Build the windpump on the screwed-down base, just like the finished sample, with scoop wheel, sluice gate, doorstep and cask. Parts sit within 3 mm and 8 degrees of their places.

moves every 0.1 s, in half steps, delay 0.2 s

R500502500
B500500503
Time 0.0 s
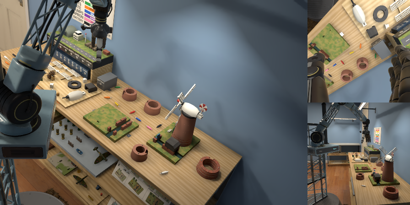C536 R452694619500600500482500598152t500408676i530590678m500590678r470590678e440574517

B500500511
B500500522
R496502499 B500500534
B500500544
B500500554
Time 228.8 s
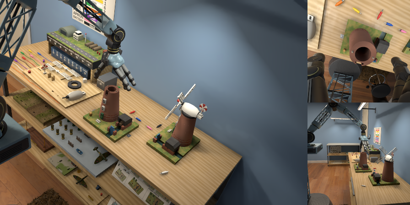C536 R477715581503600499593497463152t500407676i530625657m500590678r470624658e404583519

R485502522503504497500t500510500m500490500
R479502531503504497500t500510499m500490499
R470502542505506496500t500509499m500489499
R467502552505508496500t500507500m500489500
R462502556507508495500t500506500m500489500
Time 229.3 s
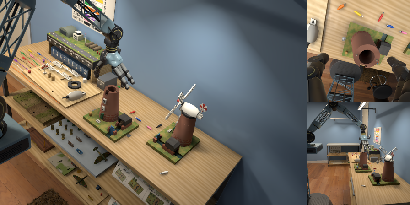C536 R474715585505600501592496461137t500419676i530625657m500578678r470624657e402583520

R461504558507508495500t500506500m500489500
R459504559507510495500t500507500m500489500
R460502561507510495500t500508499m500489500
R460500561507508495500t500508499m500489500
R462502560507508495500t500508499m500488500
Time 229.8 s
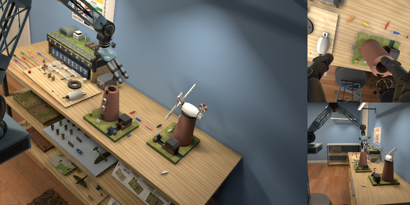C536 R465715599508600505588495453110t500429676i530625657m500562678r470624657e395585524

R462504560507508495500t500509500m500488500
R460506561507508495500t500509500m500488500
R459506559507508495500t500510500m500488500
R463510558506510494500t500510500m500488500
R464518555506510494500t500509500m500488500
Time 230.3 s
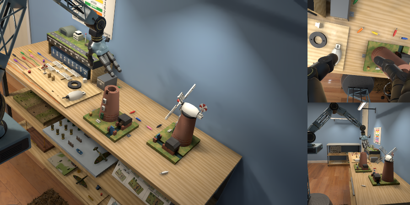C536 R455715615513599510584494447081t500440676i530625657m500545678r470624657e387589530

R464524555506508494500t500510500m500495500
R465532552506508494500t500511500m500495500
R465536552506508494500t500512500m500497500
R465542551506510494500t500512500
R469542549506510494500t500512500m500498500
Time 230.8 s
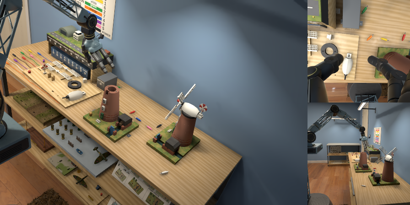C536 R445719629519597513579493439055t500453676i530625657m500532678r470624657e378595537

R468546547506508494500t500502500m500495499
R470548547506508494500t500510497i500497503m500481494r500495504
R468550543506508494500t500502500i500500499m500501500r500501500
R473550543506508494500i500500499m500502501
R473554539506508494500t500501501i500502498m500510503
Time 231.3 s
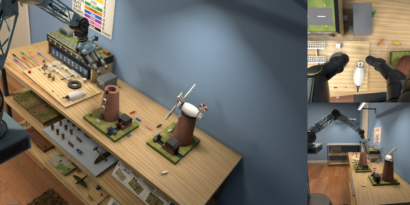C536 R437730642525596516574492433035t500465676i530624657m500523677r470624657e369607546

R475556538506510494500
R476560534506510494500
R480562533506508492500
R481562526504508494500
R485558522504508494500
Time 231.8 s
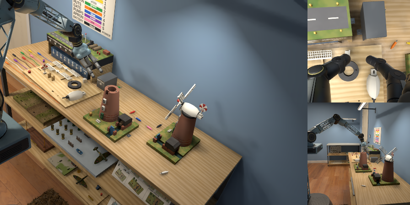C536 R430744652531593518567491426035t500469676i530625656m500527678r470625656e361621554

R489552517504506494500
R491546512
R496534506503502497500
R499522503
R498514501
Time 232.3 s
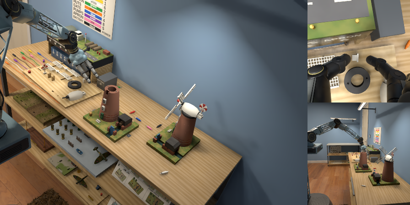C536 R426758657537591518563490423035t500469676i530625656m500528678r470625656e354635560

R500508500
hold
hold
R500502500
hold
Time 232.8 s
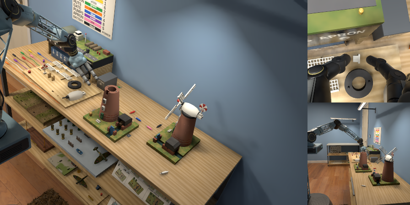C536 R426761658537591519562491422035t500469676i530625657m500528678r470625656e353637560

hold
R500506500
R500510500
R500518500
R498524501
R498528501
R498528501
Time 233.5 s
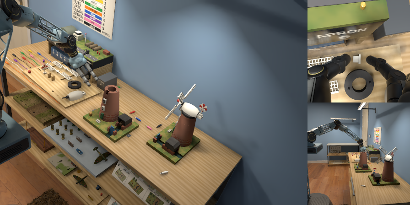C536 R426763658537591519562491422035t500469676i530625657m500528678r470625656e354639561

R499522498497500499500
R499516498
R498508501500500500500
hold
hold
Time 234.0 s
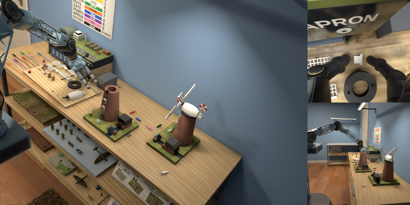C536 R426768658538591518562489422035t500469676i530625657m500528678r470625656e353643562

Rt500501500m500499500
Rt500505500m500495500
Rt500508500m500492500
Rt500510500m500490500
Rt500503499i500499501m500495498r500499501
Rt500512496i500494505m500482493r500494505
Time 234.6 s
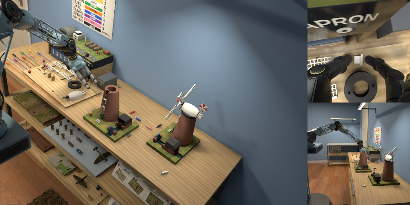C536 R426768658538591518562490422025t500474676i530625657m500522678r470625656e353643562

Rt500499500i500500501m500501500r500499500
Rt500509498i500498502m500488497r500497502
Rt500519493i500494505m500474489r500494505
Rt500527487m500461478
Rt500525489i500492506m500464480r500492506
